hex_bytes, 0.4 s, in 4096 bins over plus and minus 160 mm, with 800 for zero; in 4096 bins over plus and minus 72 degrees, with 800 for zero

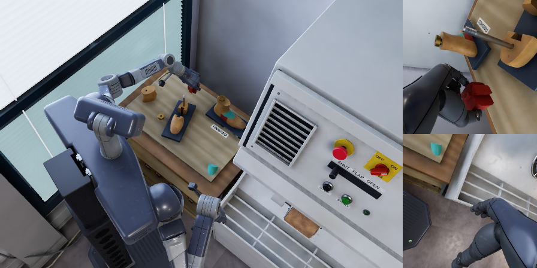R 93 1428 440, -34 91 -25, 73 42 53, 96, tips 15 -12 123, 21 106 124, 4 106 125, -13 107 122, -28 104 102. L 51 1563 1192, 27 88 38, -81 0 59, 28, tips 15 -16 124, 15 -75 125, 6 -44 64, -10 -42 56, -22 -41 51. Base. Camera 1666, 5 86 50, 100 -6 0

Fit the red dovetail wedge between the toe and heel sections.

8008008008008008000008008008008008008008008008008008008008008008007B87A84037E280B7A8DD4800800800800800800800800800800800800800800800800800800
